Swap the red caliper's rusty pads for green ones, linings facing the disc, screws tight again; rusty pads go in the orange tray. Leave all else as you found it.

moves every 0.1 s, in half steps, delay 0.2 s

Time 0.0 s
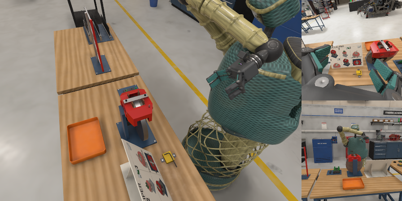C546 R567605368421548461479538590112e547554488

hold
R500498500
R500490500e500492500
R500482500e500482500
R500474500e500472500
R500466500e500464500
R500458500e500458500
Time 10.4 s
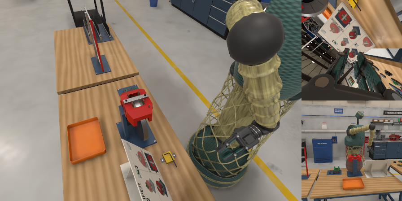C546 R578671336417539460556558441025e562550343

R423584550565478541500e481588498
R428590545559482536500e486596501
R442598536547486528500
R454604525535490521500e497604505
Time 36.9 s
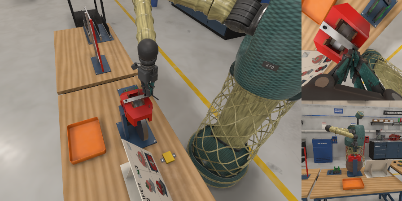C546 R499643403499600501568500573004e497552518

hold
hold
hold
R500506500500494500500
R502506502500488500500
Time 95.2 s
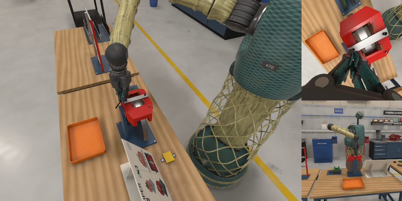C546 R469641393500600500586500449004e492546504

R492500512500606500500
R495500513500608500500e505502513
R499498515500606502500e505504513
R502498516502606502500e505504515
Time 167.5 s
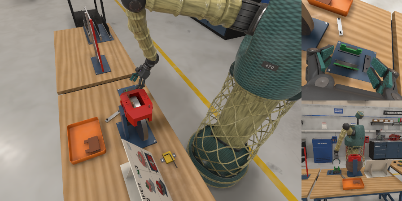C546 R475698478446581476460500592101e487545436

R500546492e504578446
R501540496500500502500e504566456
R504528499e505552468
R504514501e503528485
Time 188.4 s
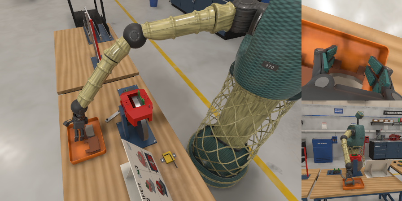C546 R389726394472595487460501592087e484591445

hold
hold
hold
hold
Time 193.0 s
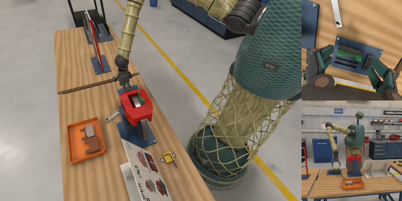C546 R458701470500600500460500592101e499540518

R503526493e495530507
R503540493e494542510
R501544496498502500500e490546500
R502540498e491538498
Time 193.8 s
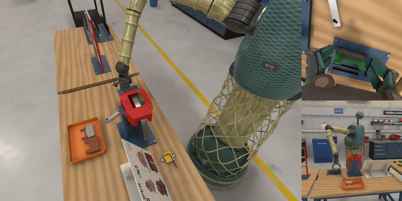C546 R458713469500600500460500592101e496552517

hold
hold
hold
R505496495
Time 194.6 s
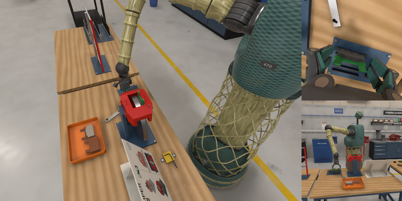C546 R458713469500600500460500592101e496550516

R502498500500500500460
R502500498500500500460
R502500498500500500490
R502500500500500500490
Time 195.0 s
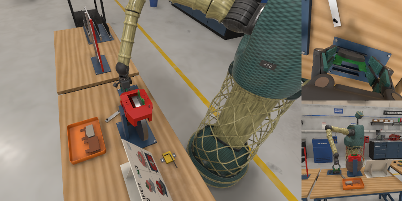C546 R458713469500600500460500592087e496550516

R502500500500500500490
hold
hold
hold
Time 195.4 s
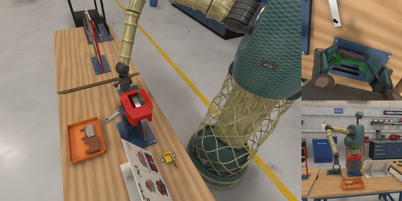C546 R458713469500600500460500592087e496550516

hold
hold
R500484502
R500466500
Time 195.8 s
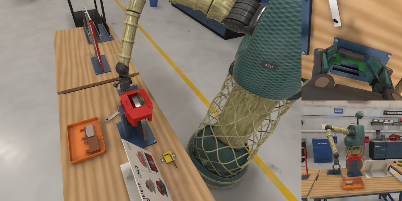C546 R458713469500600500460500592087e496551517

R502436498500506500500e507434484
R503410495500516500500e507412470
R499384486500544500500e518394471
R501370479502572500500e526392472
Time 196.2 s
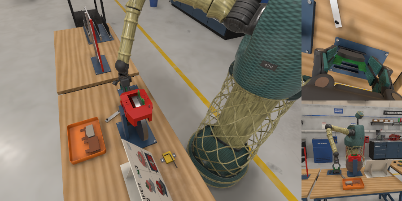C546 R458704469500600499463501593087e498538514

R504362474502588502500e534392470
R506364472502592500500e539400471
R506362470502592500500e542408476
R505362468502592500500
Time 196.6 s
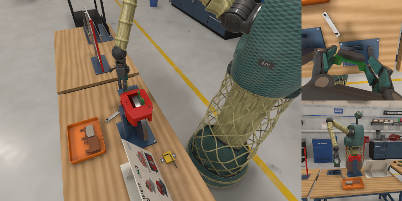C546 R457682467500600499507501600087e503517506

R505366466502594500500
R506374464500594500500
R510388455500594500500
R514402444500594500500
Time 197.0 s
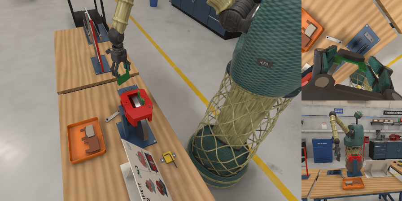C546 R457651461500600500575500566087e518487492

R519420428500594500500
R526438416500592500500
R531458403500590498500
R536476396498588498500
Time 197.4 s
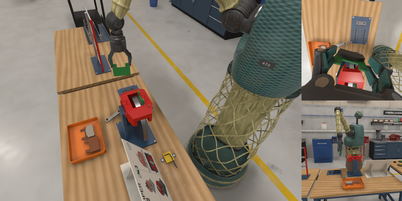C546 R461633450499600500599501511087e526475477

R537496391498582498500
R537508393498576498500
R543508392498572498500
R549502391500566500500
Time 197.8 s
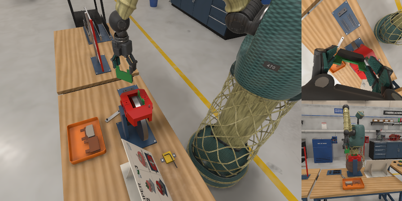C546 R471627424500600500582500442087e535468443

R546502405500554500500
R537510428500542500500
R518522463498524500500
R503530487498512500500
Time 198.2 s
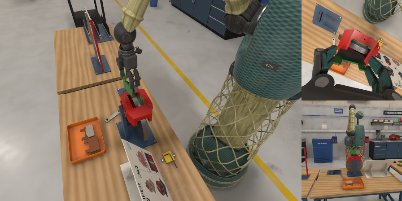C546 R479628405500600500551500414087e541469425

R500518498
hold
hold
hold
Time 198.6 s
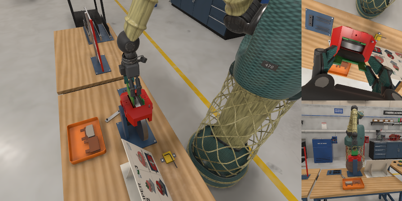C546 R481634400500600499540499408087e540472418

R500498502
hold
hold
hold
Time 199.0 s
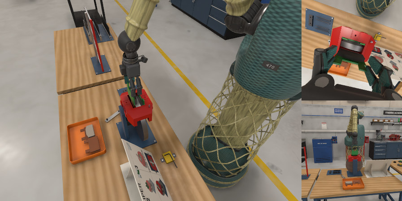C546 R482633400500600499540500408087e540472418

hold
hold
hold
R498498502
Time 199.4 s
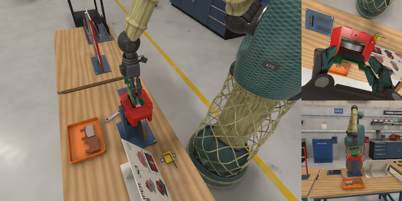C546 R482633400500600499540500408087e540472418

R498498502
hold
hold
R500498500
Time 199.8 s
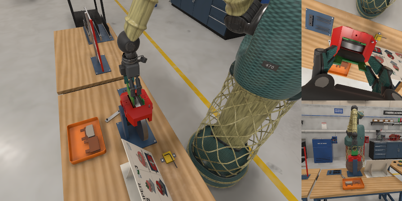C546 R481634400500600499540499408087e540472418

R500502500
R500506502502500500500
R500508502
R500508500
R500508500
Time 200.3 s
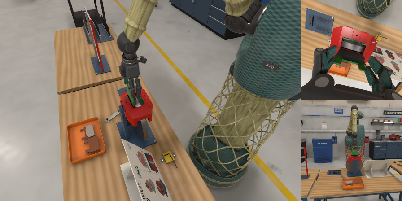C546 R481635401500600500540500408087e539473417

R500508500
R502508500
R502508500
R502508500
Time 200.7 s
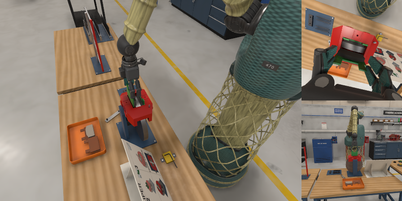C546 R481638401500600500540500408087e537475417

R500510502
R498510500
R498510500
R500508502
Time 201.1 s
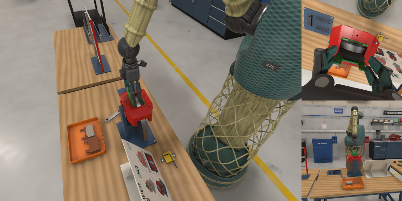C546 R481640400500600500540500408087e535476417

R502508502
R502508502
R500508502
R500508502
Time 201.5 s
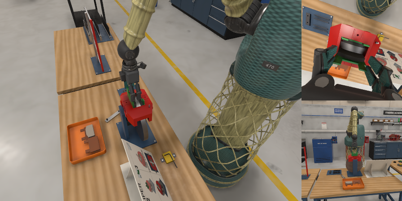C546 R481643400500600500540500408087e533478416

R500508502
R500508502
R500510502
R500510502
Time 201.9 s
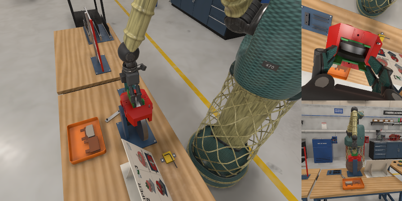C546 R481645400500600500540500408087e532479416

R500510502
R500508502
R502508502
R502508502
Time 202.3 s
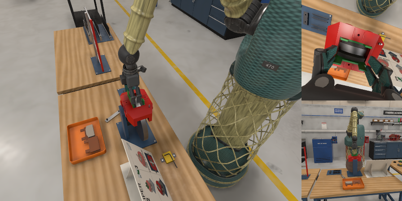C546 R481648400500600500540500408087e530481416

R500510502
R500510502
R500510502
R500508502
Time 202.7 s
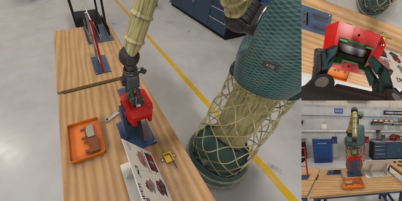C546 R481650400500600500540500408087e529482415

R500508502
R500506502
R500502502
hold
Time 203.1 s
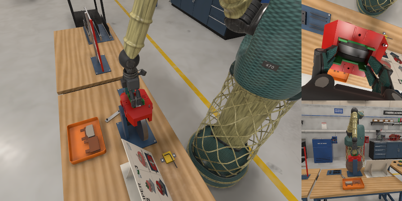C546 R481653400500600500540500408087e527485415

R502498502
hold
hold
R500500502
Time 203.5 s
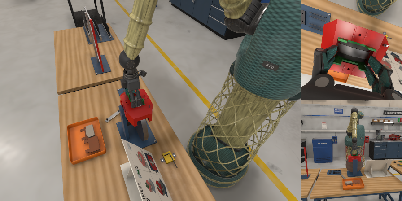C546 R481653400500600500540500408087e527485415

R500502502
R500506502
R500496500500500500500
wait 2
R502498502
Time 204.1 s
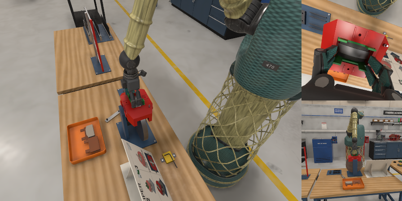C546 R481653400500600499540499408087e527485415

hold
hold
R500500502502500500513
hold
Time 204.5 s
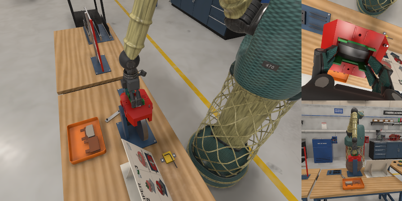C546 R481653400500600500540500408087e527485415

hold
R502498500
hold
hold
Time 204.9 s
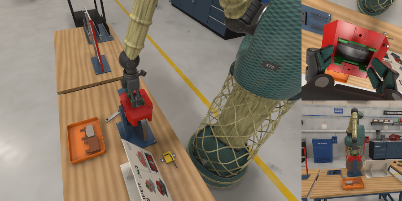C546 R481653401500600500540500408100e527485414

hold
hold
R500484500
R500466500500498500500
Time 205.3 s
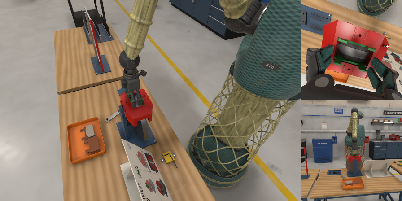C546 R481653401500600500540500408100e527485414

R497446503500492502500
R490436508500484502500
R474450520501464504500
R455472535501442506500
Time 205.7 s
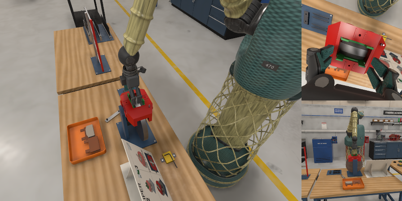C546 R480647401500600500543500410100e531480415

R437486549502422508500
R429486557501408512500
R425484560501400514500
R425484560501398514500
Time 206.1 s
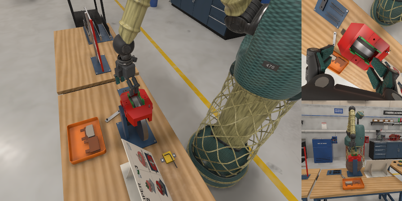C546 R471639408496600500574503433100e530476429

R425488560503398514500
R427494557503400514500
R432510552506400517500
R441526548507400521500
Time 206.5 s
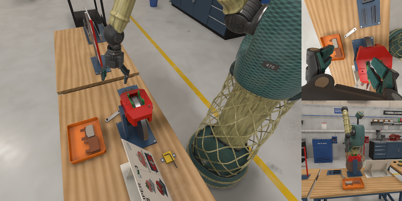C546 R453636422487599493598514512100e518481466

R453548537510402526500
R461566527511404530500
R475582516511416532500
R486588509509430533500
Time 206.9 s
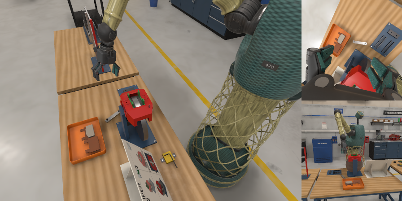C546 R441641431481597487568523569100e512491484

R495586503509438529500
R502576498508450525500e467522337
R505566497505460523500e473530307
R505562495505462523500e477550315
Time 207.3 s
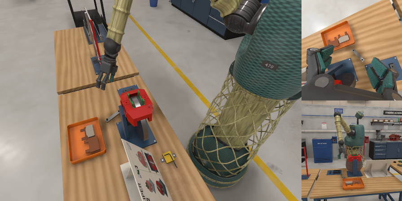C546 R437660434469593479515527595100e504500476

R505568493505460523500
R502580498508454525500
R499590504508450527500e467612407
R497598503507448529500e467622434
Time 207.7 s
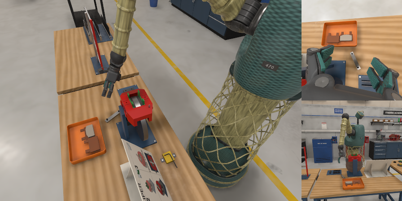C546 R437674433461588471481523595100e499510440

R500602500507446531500e467632452
R503604497507446529500
R503598497505458523500
R502590500504474516500
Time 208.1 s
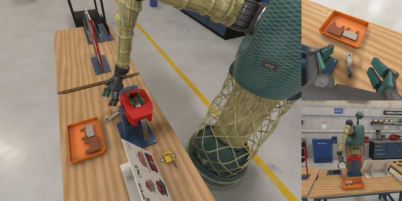C546 R437698433457580458438508578100e491543422

R502566500502488508500e490572500
R502540500
R502516500
hold
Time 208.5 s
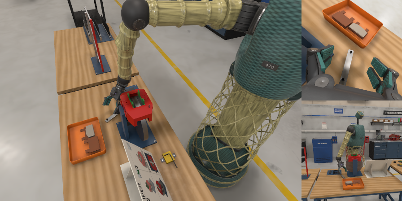C546 R437714433458577452425500566100e489558421

R502498500
hold
hold
hold
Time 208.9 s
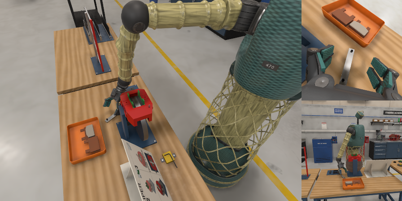C546 R437716433458577452425500566100e488561421

hold
hold
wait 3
R502508498500500500460
R502522498498500500460
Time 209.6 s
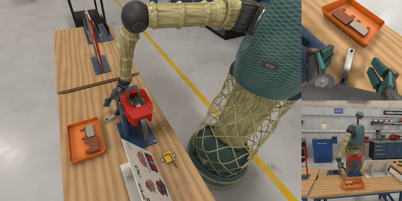C546 R437716433458577452425500566100e489561421

R501536496498500500460
R501544496500500500460
R499538496500500500472
R502526500e497524507
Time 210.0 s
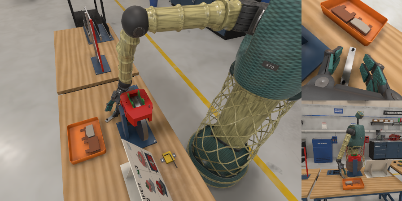C546 R437721432458577452425500566052e488565421

R502512500
hold
hold
hold
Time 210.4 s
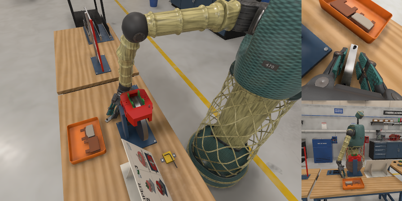C546 R437727432458577451425500566035e488571422

hold
R502498500500500502464
hold
R502500500500500500500
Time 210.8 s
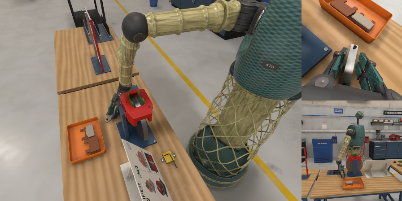C546 R437726432457576452425500566033e488571421

hold
hold
hold
R500484500
R500464500
